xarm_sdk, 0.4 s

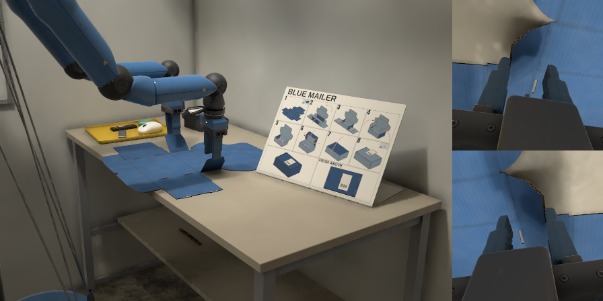R 588 -152 73, 1 10 -99, 0 -99 -10, 42. L 587 154 73, 1 -10 -100, 0 -100 10, 42. Base. Camera -155 -1582 574, 46 84 -29, 87 -49 0
right.set_servo_cartesian([588.3, -152.3, 73.5, -174.1, -0.6, -0.1])
right.set_gripper_position(381)
left.set_servo_cartesian([587.4, 154.3, 72.9, 174.3, -0.4, 0.1])
left.set_gripper_position(381)
base.move(0.0, 0.0, 0.0)

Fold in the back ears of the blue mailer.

right.set_servo_cartesian([586.9, -80.7, 71.3, -172.1, -0.1, 0.1])
right.set_gripper_position(362)
left.set_servo_cartesian([585.8, 82.0, 70.9, 172.3, 0.1, -0.2])
left.set_gripper_position(363)
base.move(-0.1, 0.1, 0.0)
